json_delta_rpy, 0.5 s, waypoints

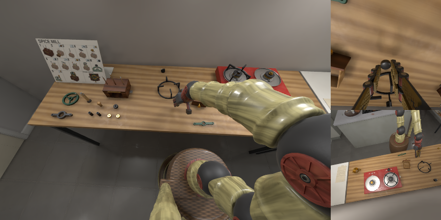R 453 132 74, 35 17 -92, -29 95 6, 26. Base. Camera 38 196 735, 47 2 -88, 5 -100 0

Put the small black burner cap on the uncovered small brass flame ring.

{"arm": {"position": {"x": 38.9, "y": -97.4, "z": 69.3}, "rotation": {"roll": 0.1, "pitch": 0.1, "yaw": -13.0}, "grip": 0.14}, "base": {"forward": 0.0, "left": 0.1, "turn_left": 0.0}}
